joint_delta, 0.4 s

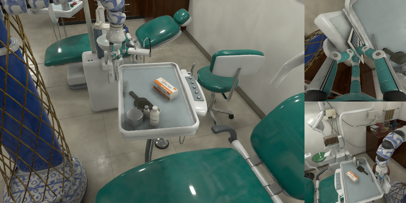R joints -89 31 -4 1 2 -34 80, 21 618 135, -2 -11 -99, 95 31 -5, 0, tips 0 -4 146, 9 6 146, -6 5 146. Torso joints 760. Camera 1015 514 717, -71 22 -67, 28 96 2

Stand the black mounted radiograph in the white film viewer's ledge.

R488506508485497516496502t500513493i485491491m514490490 T503
